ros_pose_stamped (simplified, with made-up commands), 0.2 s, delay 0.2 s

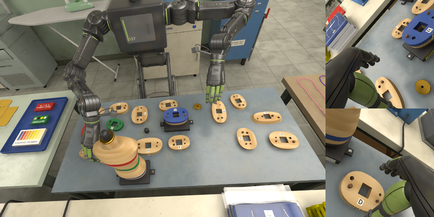R 640 -191 70, -1 -2 -100, 98 -21 -1, 96, tips 15 -11 123, 21 104 125, 4 104 126, -13 105 122, -28 101 104. L 425 328 147, 0 0 -100, -97 26 0, 96, tips 15 10 124, 21 -104 125, 4 -104 126, -13 -105 121, -27 -102 104. Base. Camera 966 161 738, -62 -8 -78, 2 99 -11
right_pose: {position: {x: 0.6404, y: -0.1912, z: 0.0702}, orientation: {x: 0.778, y: 0.628, z: -0.012, w: 0.003}}
right_gripper: {position: 0.0960}
right_thumb: {thumb_x: 0.0146, thumb_y: -0.0108, thumb_z: 0.1234}
right_index: {index_x: 0.0213, index_y: 0.1040, index_z: 0.1248}
right_middle: {middle_x: 0.0036, middle_y: 0.1044, middle_z: 0.1256}
right_ring: {ring_x: -0.0130, ring_y: 0.1053, ring_z: 0.1217}
right_little: {little_x: -0.0277, little_y: 0.1010, little_z: 0.1041}
left_pose: {position: {x: 0.4245, y: 0.3278, z: 0.1472}, orientation: {x: 0.610, y: -0.793, z: 0.001, w: 0.001}}
left_gripper: {position: 0.0960}
left_thumb: {thumb_x: 0.0153, thumb_y: 0.0102, thumb_z: 0.1236}
left_index: {index_x: 0.0207, index_y: -0.1035, index_z: 0.1250}
left_middle: {middle_x: 0.0038, middle_y: -0.1040, middle_z: 0.1255}
left_ring: {ring_x: -0.0129, ring_y: -0.1049, ring_z: 0.1212}
left_little: {little_x: -0.0275, little_y: -0.1019, little_z: 0.1036}
base: {forward: 0.0000, left: 0.0000, turn_left: 0.000}

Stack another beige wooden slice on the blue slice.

right_pose: {position: {x: 0.6441, y: -0.1841, z: 0.0287}, orientation: {x: 0.773, y: 0.634, z: -0.010, w: 0.003}}
right_thumb: {thumb_x: 0.0141, thumb_y: -0.0117, thumb_z: 0.1234}
right_index: {index_x: 0.0213, index_y: 0.1041, index_z: 0.1251}
right_middle: {middle_x: 0.0036, middle_y: 0.1050, middle_z: 0.1256}
right_ring: {ring_x: -0.0130, ring_y: 0.1046, ring_z: 0.1217}
right_little: {little_x: -0.0283, little_y: 0.1033, little_z: 0.1027}
left_pose: {position: {x: 0.4246, y: 0.3278, z: 0.1470}, orientation: {x: 0.610, y: -0.793, z: 0.001, w: 0.001}}
left_gripper: {position: 0.0955}
left_thumb: {thumb_x: 0.0153, thumb_y: 0.0098, thumb_z: 0.1239}
left_index: {index_x: 0.0207, index_y: -0.1032, index_z: 0.1251}
left_middle: {middle_x: 0.0039, middle_y: -0.1042, middle_z: 0.1255}
left_ring: {ring_x: -0.0128, ring_y: -0.1049, ring_z: 0.1212}
left_little: {little_x: -0.0278, little_y: -0.1037, little_z: 0.1031}
